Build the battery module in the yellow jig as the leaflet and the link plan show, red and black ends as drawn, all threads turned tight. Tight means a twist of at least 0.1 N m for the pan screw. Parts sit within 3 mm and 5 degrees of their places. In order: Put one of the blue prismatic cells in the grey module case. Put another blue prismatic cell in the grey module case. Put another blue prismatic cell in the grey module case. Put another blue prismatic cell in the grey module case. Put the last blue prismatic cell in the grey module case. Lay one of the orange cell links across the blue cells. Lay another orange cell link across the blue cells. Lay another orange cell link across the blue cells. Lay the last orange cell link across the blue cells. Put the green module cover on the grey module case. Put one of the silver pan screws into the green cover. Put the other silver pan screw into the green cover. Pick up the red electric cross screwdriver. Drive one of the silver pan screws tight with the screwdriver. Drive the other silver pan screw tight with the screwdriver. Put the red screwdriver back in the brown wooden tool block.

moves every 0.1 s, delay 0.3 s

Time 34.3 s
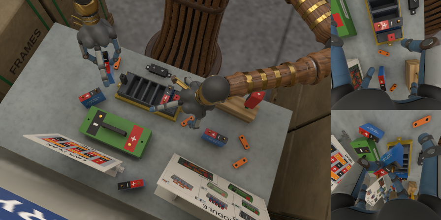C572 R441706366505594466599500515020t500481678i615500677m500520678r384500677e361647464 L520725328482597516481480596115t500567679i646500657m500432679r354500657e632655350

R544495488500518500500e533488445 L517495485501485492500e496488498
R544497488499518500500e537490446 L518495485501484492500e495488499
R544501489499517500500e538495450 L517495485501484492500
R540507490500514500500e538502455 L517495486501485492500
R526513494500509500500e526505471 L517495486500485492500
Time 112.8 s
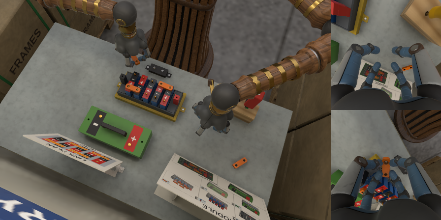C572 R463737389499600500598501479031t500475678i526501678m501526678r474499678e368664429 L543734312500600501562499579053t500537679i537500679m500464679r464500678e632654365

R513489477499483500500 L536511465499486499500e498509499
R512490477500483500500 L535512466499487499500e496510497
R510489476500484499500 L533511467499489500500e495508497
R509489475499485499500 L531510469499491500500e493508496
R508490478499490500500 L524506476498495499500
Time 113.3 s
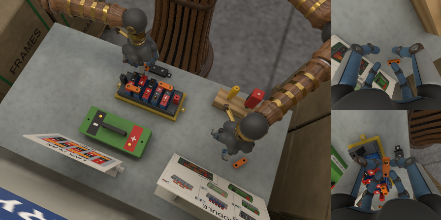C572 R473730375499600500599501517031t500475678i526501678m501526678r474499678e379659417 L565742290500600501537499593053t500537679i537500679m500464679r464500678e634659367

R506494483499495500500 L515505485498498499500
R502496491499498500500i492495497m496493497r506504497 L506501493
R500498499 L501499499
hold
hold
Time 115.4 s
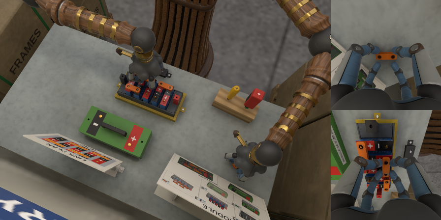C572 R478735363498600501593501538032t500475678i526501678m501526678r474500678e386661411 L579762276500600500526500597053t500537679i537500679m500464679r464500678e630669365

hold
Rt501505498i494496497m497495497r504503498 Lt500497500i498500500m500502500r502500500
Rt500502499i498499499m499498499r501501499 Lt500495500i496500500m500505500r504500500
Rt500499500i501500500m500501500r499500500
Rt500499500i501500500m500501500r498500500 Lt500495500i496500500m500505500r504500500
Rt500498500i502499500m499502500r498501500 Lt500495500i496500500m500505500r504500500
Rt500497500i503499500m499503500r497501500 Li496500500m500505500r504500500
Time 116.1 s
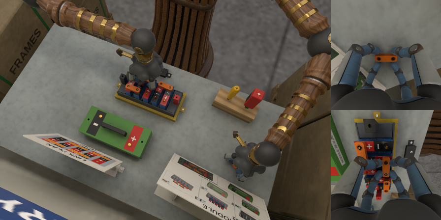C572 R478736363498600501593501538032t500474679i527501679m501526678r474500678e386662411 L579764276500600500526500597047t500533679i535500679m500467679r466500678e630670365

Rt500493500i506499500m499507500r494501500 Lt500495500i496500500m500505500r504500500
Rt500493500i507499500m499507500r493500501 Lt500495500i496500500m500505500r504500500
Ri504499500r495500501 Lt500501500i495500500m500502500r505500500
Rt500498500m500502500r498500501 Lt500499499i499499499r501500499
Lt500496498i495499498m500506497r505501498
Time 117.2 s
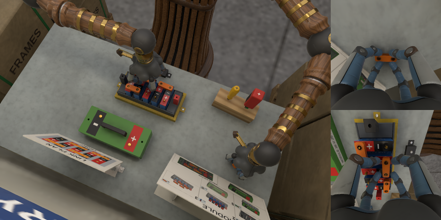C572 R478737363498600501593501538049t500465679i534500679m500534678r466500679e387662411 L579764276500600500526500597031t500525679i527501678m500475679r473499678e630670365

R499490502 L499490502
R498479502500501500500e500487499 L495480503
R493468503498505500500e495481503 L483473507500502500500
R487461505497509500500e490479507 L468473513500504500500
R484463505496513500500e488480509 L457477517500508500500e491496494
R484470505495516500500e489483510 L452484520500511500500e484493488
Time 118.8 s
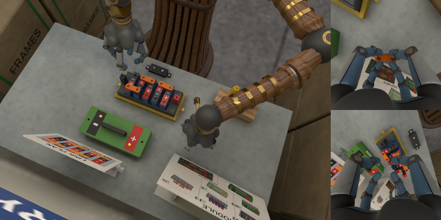C572 R460698367495598481597500476049t500465679i534500679m500534678r466500679e372640425 L527741301500600499564500577030t500526679i527501678m500475678r473500678e617658356

R485474506493516497500 L461487537500512500500m502507497r507503497e475494490
R485475506493516497500 L462486538501513500500e473494490
R484474505494516496500 L462485539501513500500e472497490
R484474505494516495500 L463486539500512500500e470497491
R484475505493516495500 L465487540501510500500e470495492
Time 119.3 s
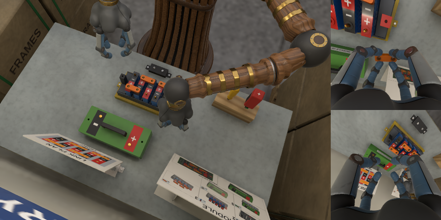C572 R451684368493595470584489447049t500465679i534500679m500534678r466500679e365633435 L504734320501600499581500559030t500526679i527501678m500475678r473500678e605654350

R485474505493516495500 L469488538501509501500
R485474506494516495500 L476490530
R485474505493515495500 L484493521500502500500
R486474504493515494500 L493496511
R486475505493515493500 L499498504
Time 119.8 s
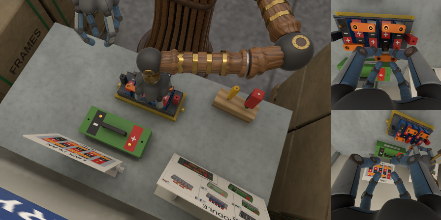C572 R442669370492592461562474426049t500465679i534500679m500534678r466500679e359627445 L484727341500600500591500541030t500526679i527501678m500475678r473500678e590651346

R486475505493515493500e494495519
R485474505493515494500 Le500498500
R483471505493514494500
R483469505494512494500
R485474505496508495500
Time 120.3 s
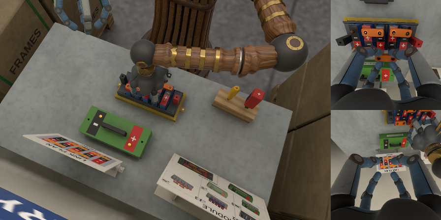C572 R434655372490587452534457416049t500465679i534500679m500534678r466500679e355623455 L481726344500600500591500541030t500526679i527501678m500475678r473500678e585651345

R489481504498504498500 Lt500493497i493498497m503507497r507504497
R494489502
hold
hold
hold
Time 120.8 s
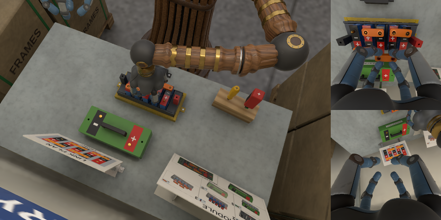C572 R425642374489584447516449416049t500465679i534500679m500534678r466500679e352621464 L481726344500600500591500541030t500526679i527501678m500475678r473500678e585650345

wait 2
R502499501
L502500501
hold
L501499501
hold
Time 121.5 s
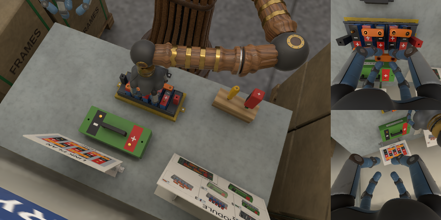C572 R425641374489584447516449416049t500465679i534500679m500534678r466500679e352620464 L481726344500600500591500541030t500525679i527501678m500475678r473500678e585650345

hold
Rt500497502i506500502m500504502r494500502
Rt500479506i525500506m500522506r475500506
Rt500452506i574500501m500548506r425500500
Rt500437501i598500482m500564500r402500482
Rt500449495i583500474m500555494r418500474
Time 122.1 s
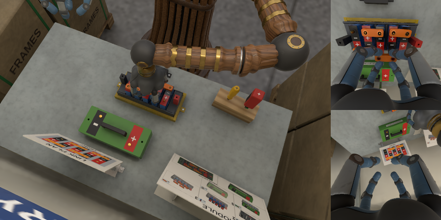C572 R426641374489584447516449416061t500460681i541500681m500540681r459500681e353620464 L481726344500600500591500541030t500525679i527501678m500475678r473500678e585650345

Rt500469493r455500476
Rt500486495i519500486r482500486
hold
Rr496500497
Rt500501500
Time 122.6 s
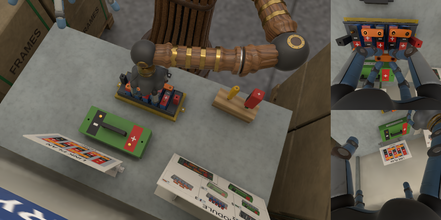C572 R426641374489584447516449416195t500393680i641500662m500607680r359500662e353620464 L481726344500600500591500541030t500525679i527501678m500475678r473500678e585650345

L501500501
L501507501501498501500
L501514501501497501500
L501515500500498500500
L500513500
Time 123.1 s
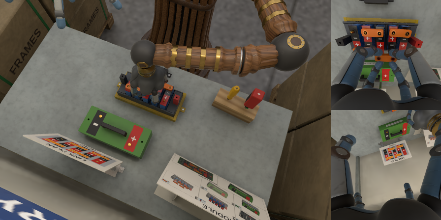C572 R425641374489584447516449416195t500390679i646500658m500609679r354500657e353620464 L481727344500600500591500542030t500525679i527501678m500475678r473500678e586651345

L500511501
L501509502i493497497m504506497r507505497
L501507502
L501506501t500495498i494498498m503505498r505504498
L501504500t500498499i498500499m501502499r502501499
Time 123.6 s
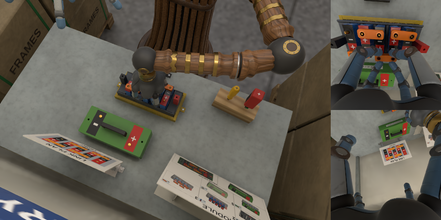C572 R425641373489584447516449416195t500390679i646500658m500609679r354500657e353620464 L481734344500600501590500543030t500525679i527501678m500475678r473500678e585655345

Lt500501500i501500500m500499500r499500500
hold
Lt500502500i502500500m500498500r498500500
Lt500503500i503500500m500498500r497501500
Lt500507500i506500500m500493500r493501500
Lt500507500i507499500m500493500r493501500
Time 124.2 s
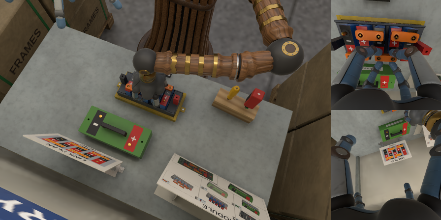C572 R426641374489584447516449416195t500390679i646500658m500609679r354500657e353620464 L481736344500600500590500543033t500527679i529501679m500474679r472499678e585657345

Lt500505500i504499500r496500500
Li501499500
hold
hold
L500491501t500499500e499493499
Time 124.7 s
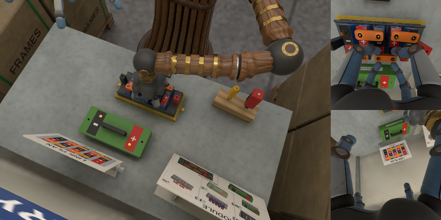C572 R426641373489584447516449416195t500390679i646500658m500609679r354500657e353620464 L482737344500600501590500543048t500534679i535501678m500467679r465500678e586657345

Re500499500 L499483500t500500499m500499500e497489499
L490478492t500500499e489491497
L480478483t500501500e480490497
L472486475500501500500e469495496
L467492470500502500500e465499497
L466497469e463499498
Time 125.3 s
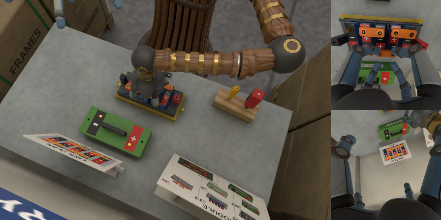C572 R426641374489584447516449416195t500390679i646500658m500609679r354500657e352619464 L478729342500600501590500543049t500535678i535500678m500465679r465500678e581652344

L466498469499502500500
L466496469
L466498470498502501500
L468499471e460501504
L471499473498501501500e460501505
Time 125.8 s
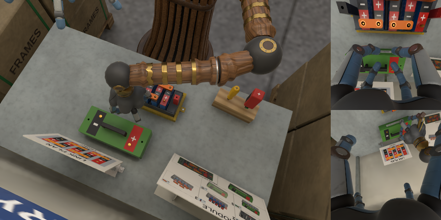C572 R425641373489584447516449416195t500390679i646500658m500609679r354500657e353620464 L460726324501600502592499540050t500535679i534500678m500465679r465500678e560652343

L478498479e467501505
L486499486
L494499493
hold
hold
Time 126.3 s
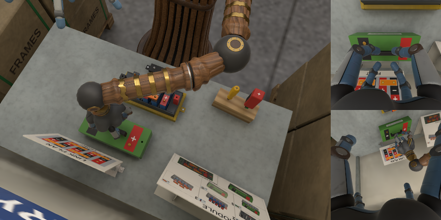C572 R425641374489584447516449416195t500390679i646500658m500609679r354500657e353619464 L445726311500600501592499538050t500535679i534500678m500465679r465500678e544652344

hold
L501499500500500500500
hold
L501505501
L502516501
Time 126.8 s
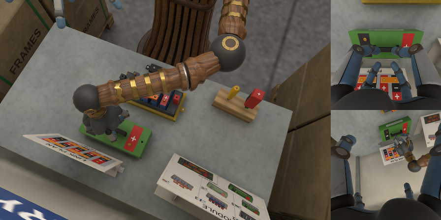C572 R425641374489584447516449416195t500390679i646500658m500609679r354500657e353620464 L443726309500600500592500538050t500535679i534500678m500465679r465500678e542652345

L502524501
L502527501e495515501
L501524501e496513502
L501517501e495510501
L502511501
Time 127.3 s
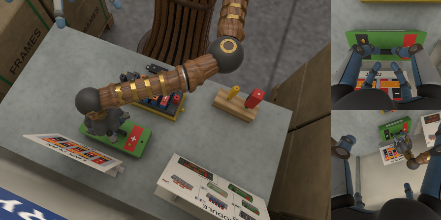C572 R425641374489584447516449416195t500390679i646500658m500609679r354500657e353620464 L443732308500600500592500538050t500535679i534500678m500465679r465500678e542656345

hold
L501498501
Lt500498500i498500500m500502500r502500500
Lt500495500i496500500m500505500r504500500
hold
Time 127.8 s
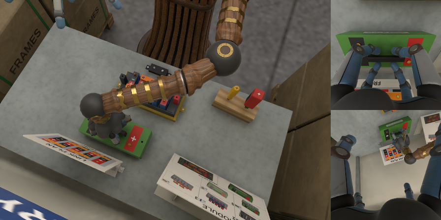C572 R425641374489584447516449416195t500390679i646500658m500609679r354500657e353620464 L443741308500600500592500538050t500535679i534500678m500465679r465500678e541660345

Lt500495500i496500500m500505500r504500500
Lt500495500i496500500m500505500r504500500
Lt500495500i496500500m500505500r504500500
Lt500495500i496500500m500505500r504500500
Lt500495500i496500500m500505500r504500500
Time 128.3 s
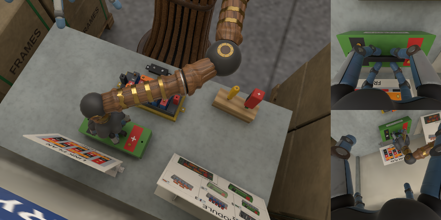C572 R425641374489584447516449416195t500390679i646500658m500609679r354500657e353620464 L443741309500600500592500538041t500530679i531500678m500470679r469500678e541660345

Lt500495500i496500500m500505500r504500500
Lt500501500i496500501m500501500r504500501
Li495500500r499500500
Lt500495498i496500498m501506497r504500498
Lt500488495i489499493m501515493r512500493
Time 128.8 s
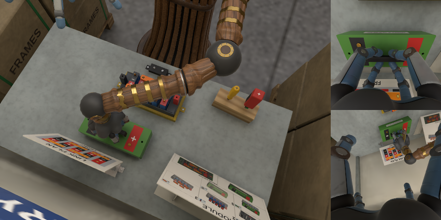C572 R425641374489584447516449416195t500390679i646500658m500609679r354500657e353620464 L443741309500600500592500538029t500524680i525500679m499475680r474500679e541660345

Lt500484492i482499488m501522488r520500489
Lt500484492i480499488m501524487r521501488
Li482498490r519502489
Lr518503490
Li484497491m503521488r518504490
hold
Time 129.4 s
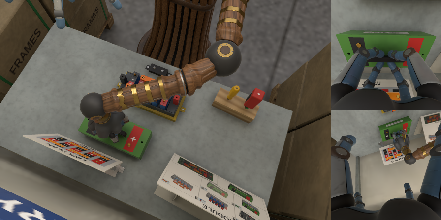C572 R425641374489584447516449416195t500390679i646500658m500609679r354500657e353620464 L443741309500600500592500538022t500521678i520502676m498478678r478498677e541660345

hold
Lt500486492i484496491m504521488r518505490
L502497500
hold
Li484495492r518506490
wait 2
L502488501
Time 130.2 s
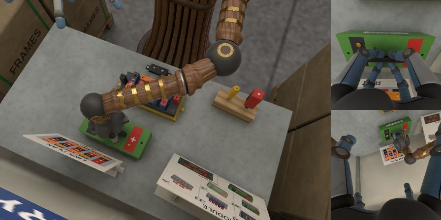C572 R425641374489584447516449416195t500390679i646500658m500609679r354500657e353620464 L443741308500600500592500538022t500521678i520502676m498479678r478498677e541660345

L502477502t500485492i485494492m505522488r518507491
L505464505
L510456511e508478498
L515452518e515476497
L522456525e523477497
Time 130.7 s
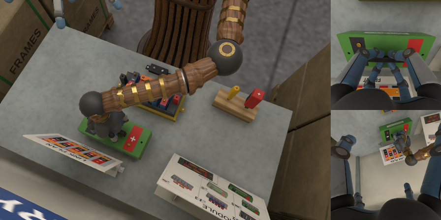C572 R425641373489584447516449416195t500390679i646500658m500609679r354500657e353620464 L444736309500600500592500538022t500521678i520502677m498479678r478498677e542657345

L527463531i485493491m506522487r518508490e527482497
L530468534e529485498
L532472537e530486499
L534476539e533486501
L535480541t500485491i485492492r518509490e532488502
